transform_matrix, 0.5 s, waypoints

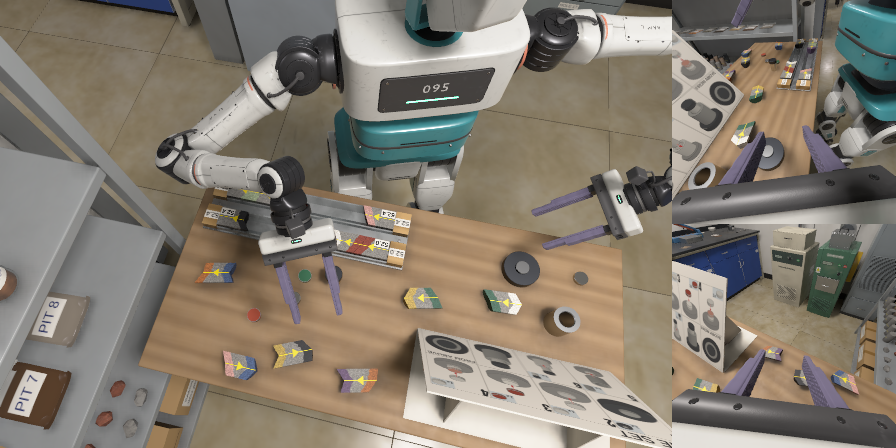R 488 -258 210, 74 12 -66, 7 -99 -10, 68. L 348 245 131, 0 -77 -64, -100 -1 0, 68. Base. Camera 670 -229 1032, -39 3 -92, 11 99 -2
right matrix: 0.667 0.071 0.742 0.488 -0.031 -0.992 0.122 -0.258 0.745 -0.105 -0.659 0.210; gripper: 0.068
left matrix: 0.004 -1.000 0.004 0.348 -0.641 -0.005 -0.767 0.245 0.767 0.001 -0.641 0.131; gripper: 0.068
base: 0.000 0.000 0.000

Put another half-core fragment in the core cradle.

right matrix: 0.624 -0.506 0.596 0.519 -0.410 -0.861 -0.302 -0.295 0.666 -0.056 -0.744 0.152
left matrix: 0.006 -1.000 0.006 0.349 -0.642 -0.008 -0.767 0.245 0.767 0.000 -0.642 0.131
